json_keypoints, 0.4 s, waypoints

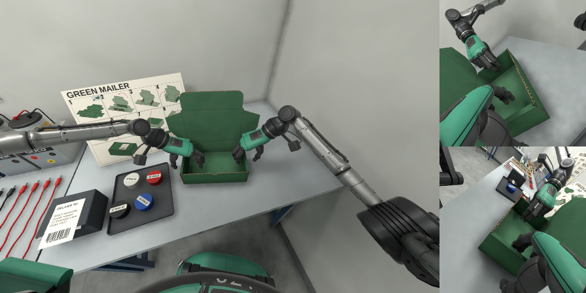R 483 -39 46, 0 4 -100, -23 97 4, 50, tips 15 15 124, 24 80 125, 6 79 125, -10 41 65, -21 39 58. L 429 185 42, 2 -3 -100, -23 97 -3, 85, tips 15 3 124, 23 -96 125, 7 -96 125, -10 -41 75, -21 -39 60. Base. Head 8 42. Camera 127 11 510, 66 10 -74, 14 -99 -2
{"right": {"points": [483.1, -44.1, 165.7, 491.3, -73.0, 44.4, 475.3, -5.2, 47.3], "thumb": [15.2, 14.9, 124.1], "index": [23.8, 80.0, 125.1], "middle": [6.5, 79.2, 125.3], "ring": [-10.3, 41.0, 65.4], "little": [-21.3, 38.8, 57.9]}, "left": {"points": [426.7, 187.7, 161.5, 417.1, 235.3, 40.0, 441.5, 133.7, 43.2], "thumb": [15.3, 3.2, 124.2], "index": [23.5, -96.3, 125.5], "middle": [6.6, -96.4, 125.2], "ring": [-10.2, -40.7, 75.3], "little": [-20.9, -38.7, 59.9]}, "base": [0.0, 0.0, 0.000], "head": [0.140, 0.734]}

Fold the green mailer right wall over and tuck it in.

{"right": {"points": [480.2, -47.2, 235.9, 485.9, -78.1, 114.9, 469.8, -9.7, 117.1], "thumb": [15.3, 14.6, 124.1], "index": [23.8, 79.9, 125.1], "middle": [6.0, 79.5, 124.6], "ring": [-9.9, 40.2, 70.1], "little": [-21.0, 38.8, 58.3]}, "left": {"points": [424.2, 186.4, 237.3, 413.7, 232.9, 115.4, 438.1, 131.3, 119.4], "thumb": [15.4, 3.1, 124.3], "index": [23.4, -96.5, 125.5], "middle": [6.6, -96.5, 125.2], "ring": [-10.2, -40.7, 69.7], "little": [-20.7, -38.6, 59.9]}, "base": [0.1, 0.0, 0.000]}
